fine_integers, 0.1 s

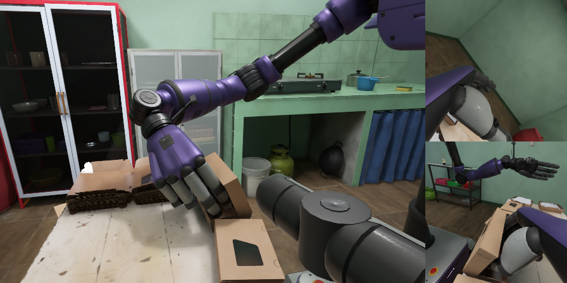R 638 -119 37, -50 11 -86, -1 99 13, 38, tips 27 49 218, 42 113 219, 11 114 219, -17 71 115, -38 68 104. L 789 397 311, 51 -86 -2, -85 -51 13, 168, tips 26 18 216, 37 -182 218, 7 -183 219, -22 -184 213, -49 -181 180. Camera 774 463 405, -20 -93 -32, -98 21 0
63829,-11934,3710,542,-26086,-1720,3841,2657,4928,21801,4166,11347,21902,1057,11431,21937,-1725,7076,11496,-3755,6810,10399,78865,39719,31058,16353,-7949,14906,16800,2623,1847,21620,3688,-18233,21832,696,-18292,21925,-2194,-18392,21276,-4908,-18080,17999

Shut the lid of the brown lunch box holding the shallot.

64879,-11775,5502,544,-26089,-1719,3840,2678,4918,21804,4164,11357,21900,1054,11441,21934,-1727,7088,11500,-3634,6754,10408,78863,39717,31056,16347,-7952,14914,16800,2623,1847,21620,3688,-18233,21832,696,-18292,21926,-2194,-18392,21276,-4908,-18079,18000
